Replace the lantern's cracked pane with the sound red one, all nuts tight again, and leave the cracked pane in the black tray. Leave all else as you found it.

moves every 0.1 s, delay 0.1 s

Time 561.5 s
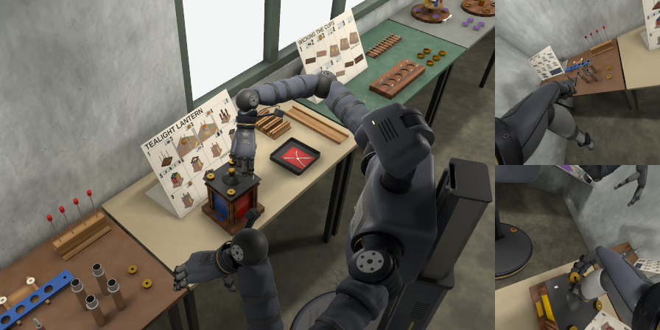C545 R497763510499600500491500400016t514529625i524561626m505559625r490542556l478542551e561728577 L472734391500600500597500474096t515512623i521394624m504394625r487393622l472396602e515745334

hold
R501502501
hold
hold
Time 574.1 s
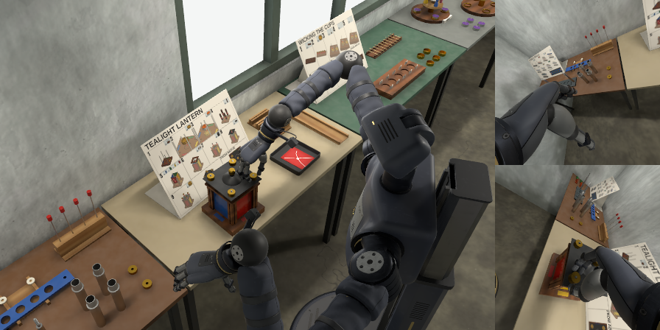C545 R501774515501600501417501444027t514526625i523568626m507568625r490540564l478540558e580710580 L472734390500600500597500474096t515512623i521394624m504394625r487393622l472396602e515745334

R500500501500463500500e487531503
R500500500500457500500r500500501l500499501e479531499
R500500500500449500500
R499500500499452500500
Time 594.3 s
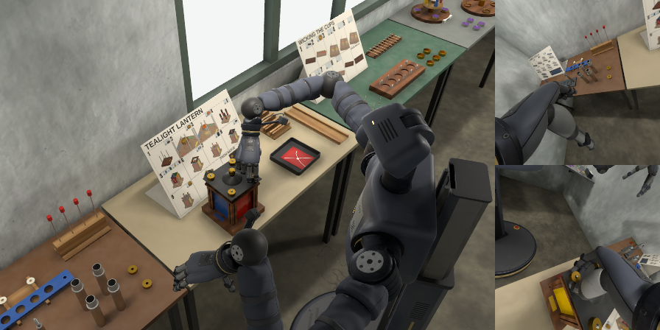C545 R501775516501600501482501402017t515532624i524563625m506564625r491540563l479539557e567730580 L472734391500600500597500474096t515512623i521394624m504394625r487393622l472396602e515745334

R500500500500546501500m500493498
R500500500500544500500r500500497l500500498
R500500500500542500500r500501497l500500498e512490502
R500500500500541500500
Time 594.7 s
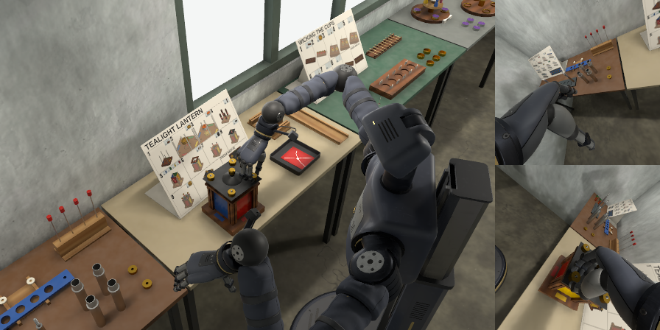C545 R501775516500600501431501428017t515532624i524563625m506564625r490540560l479540554e578725583 L472734390500600500597500474096t515512623i521394624m504394625r487393622l472396602e515745334

R499500500500542500500r500501498l500501498e495488497
R499500500500542500500
R499500501500544501500e478487491
R499500501500548501500r500501499l500501499
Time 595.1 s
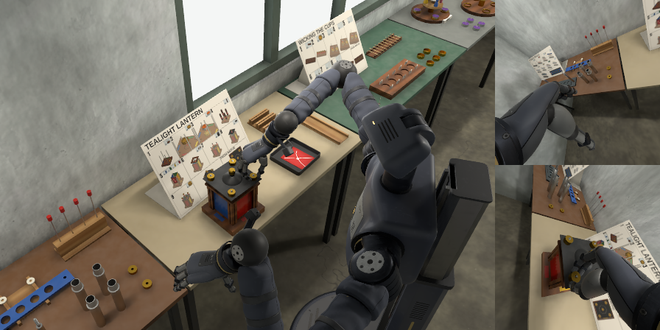C545 R501775516501600500402501481017t515532624i524563625m506564625r490541557l478541552e577721582 L472734390500600500597500474096t515512623i521394624m504394625r487393622l472396602e515745334

R499500501500552500500e456482478
R499500501500556500500
R499500501501559500500e446485464
R499501501501560499500e451476457
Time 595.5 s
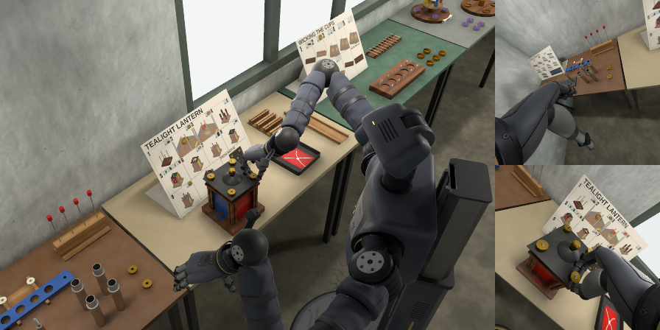C545 R501775516500600500422500562017t515531624i524562625m506563625r490542556l478542551e560714574 L472734390500600500597500474096t515512623i521394624m504394625r487393622l472396602e515745334

R499501501500560499500e462461451
R500500501500561499500e472459450
R500500501501555499500e480472459
R500500502501543499500e487483471
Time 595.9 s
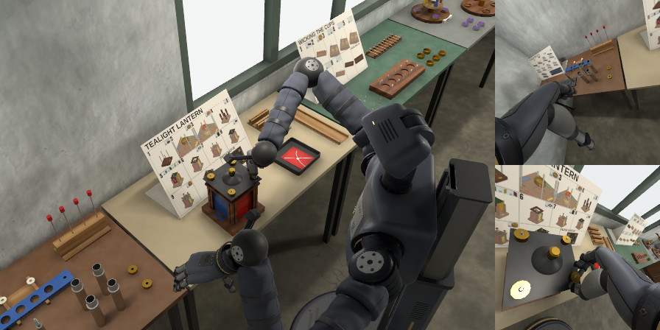C545 R501775515500600500498500600017t514530624i524562625m506562625r490542556l478542551e543701554 L472734390500600500597500474096t515512623i521394624m504394625r487393622l472396602e515745334

R500500502500528500500
R500500501499513500500
hold
hold
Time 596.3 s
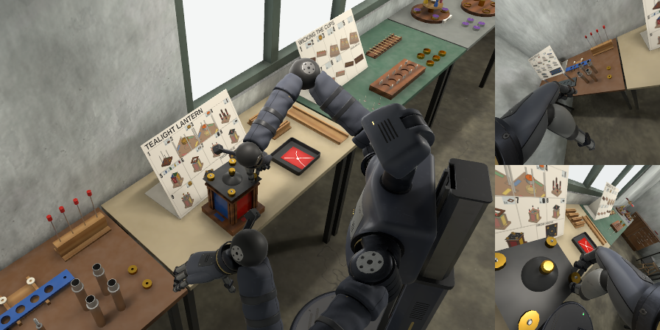C545 R500775516499600501532499595017t513530624i524561625m506562625r490542556l478542551e539697547 L472734390500600500597500474096t515512623i521394624m504394625r487393622l472396602e515745334

Rt504515496i499496499m500495498r500501499
R500500501500500500500
hold
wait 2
R500500501499497499500t503510498i499497500m500497499
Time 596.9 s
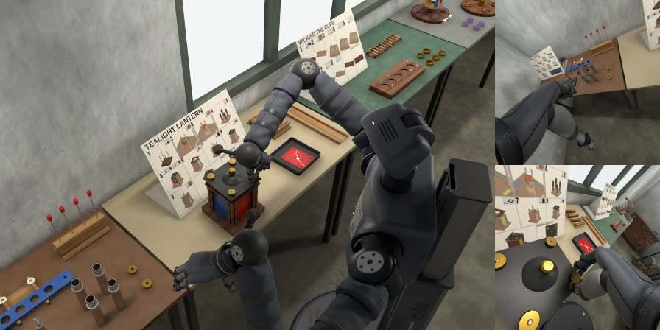C545 R500775515499600502531499595017t513530624i524561625m506562625r490543556l478542551e539697546 L472734390500600500597500474096t515512623i521394624m504394625r487393622l472396602e515745334

R501500501499493499500t501502500i500499500m500499500
R501500502499484499500t500499500i500501500m500501500
R500500501499473499500t500498500i500503500m500503500
R500501501499458499500t499498499i500504500m500504500
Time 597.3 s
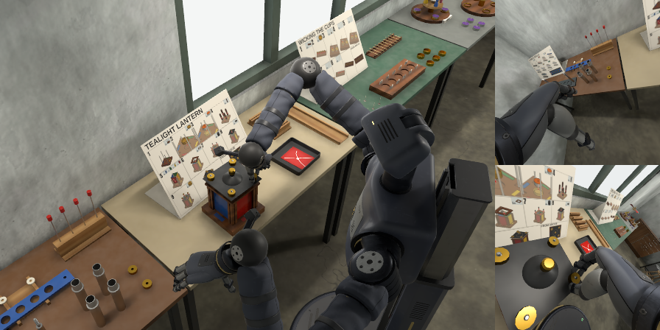C545 R500774516500600501520499598019t514528625i524561625m506563625r490543556l478542551e540696548 L472734390500600500597500474096t515512623i521394624m504394625r487393622l472396602e515745334

R501501500499447499500t499498499m500504500e526496526
R502500500499441499500
R501500500499440499500e541506540
R501501500499440499500t501500500i500501500r500499502l500499501
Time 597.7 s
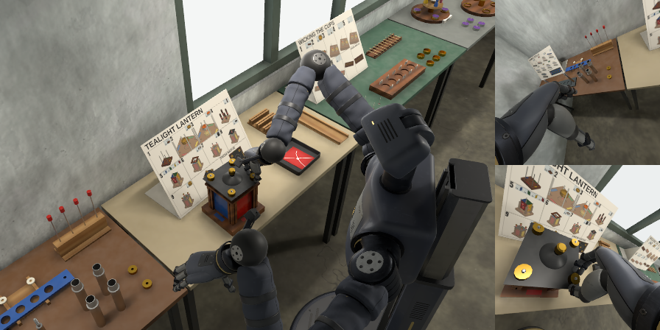C545 R500775516500600501450499587026t513525624i524565625m506567625r490543556l478542551e551695558 L472734390500600500597500474096t515512623i521394624m504394625r487393622l472396602e515745334

R501500499499441500500i500502500r500499504l501497503e551520541
R501500499499445500500r500497505l501498505
R501500499499450500500t501501500r500498506l500499503
R500500500499455500500r500500504l500500502e531517518
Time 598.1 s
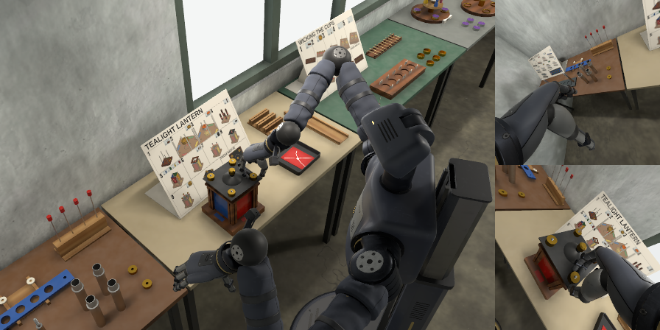C545 R501775516501600501402501520027t514525624i524567625m506567625r490541559l479539554e570703574 L472734391500600500597500474096t515512623i521394624m504394625r487393622l472396602e515745334

R499500500499459501500r500500504l500500502
R499499500499462501500
R500499500499464500500e507522509
R499499500498464500500r500500501l500500502e500531509
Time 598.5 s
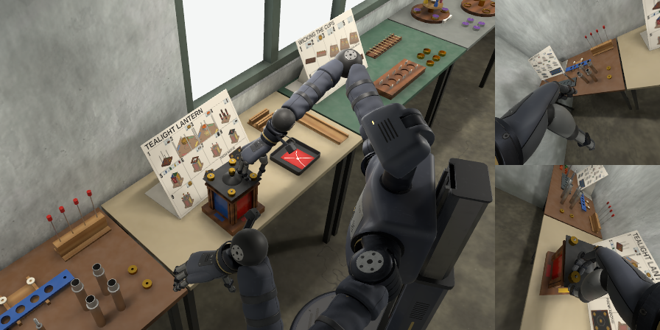C545 R501775516500600502406501465027t514526624i524567625m506567625r490541564l478539557e579709580 L472734391500600500597500474096t515512623i521394624m504394625r487393622l472396602e515745334

R499500501499463500500e492535506
R500500501500462500500e487533503
R500500500500455500500l501500501e477533498
R500500500499449500500
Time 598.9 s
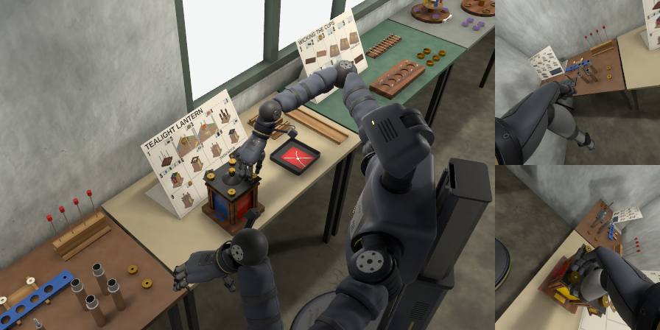C545 R501775516500600501438501422027t514526624i524567625m506567625r490540565l478539559e577723582 L472734391500600500597500474096t515512623i521394624m504394625r487393622l472396602e515745334

R500501500499454500500
R499500500500464500500
R500500499500479500500
hold
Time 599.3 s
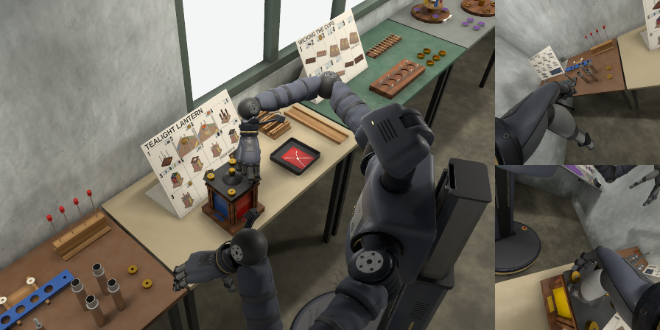C545 R501775516500600500506500400027t514526624i524567625m506567625r490540566l479539559e564730578 L472734391500600500597500474096t515512623i521394624m504394625r487393622l472396602e515745334

hold
R500499501501500500500
hold
Rt501502500i500498500m500498500
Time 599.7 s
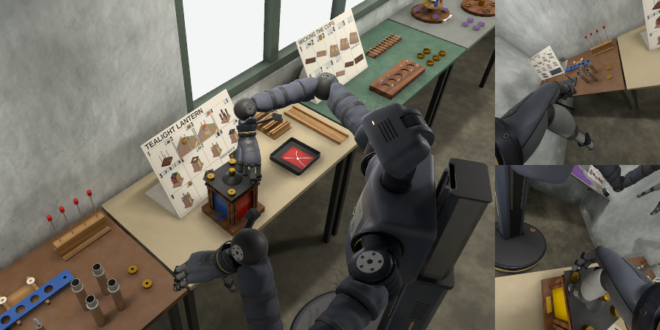C545 R501775516500600500512500401027t514526624i524567625m506567625r490540566l479539559e562730578 L472734391500600500597500474096t515512623i521394624m504394625r487393622l472396602e515745334

Rt501505500i500496500m500495500
R500500500500501500500
R500500500500502500500t500504500i500496500m500495500
R500500500500502500500t499500500i499500500m500499500
